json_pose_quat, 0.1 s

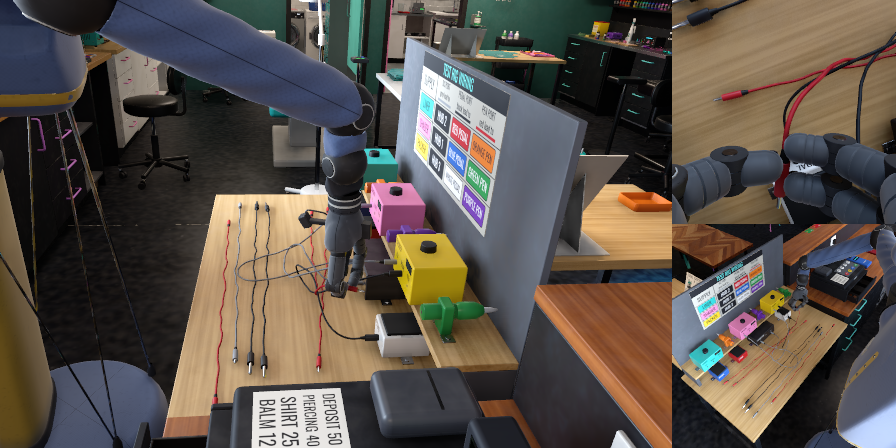R 635 -649 947, 7 6 -100, 59 80 9, 0, tips 0 -13 159, 15 9 160, -15 11 160. Base. Camera 304 -1469 1501, 32 85 -43, 94 -33 5
{"arm": {"position": [0.635, -0.649, 0.947], "rotation": [0.026, 0.315, 0.948, 0.040], "gripper": 0.000, "thumb": [0.000, -0.013, 0.159], "index": [0.015, 0.009, 0.160], "middle": [-0.015, 0.011, 0.160]}, "base": [0.000, 0.000, 0.000]}

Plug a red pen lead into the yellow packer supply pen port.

{"arm": {"position": [0.643, -0.646, 0.962], "rotation": [0.025, 0.235, 0.970, 0.052], "thumb": [0.000, -0.001, 0.151], "index": [0.015, -0.001, 0.154], "middle": [-0.015, 0.000, 0.154]}}
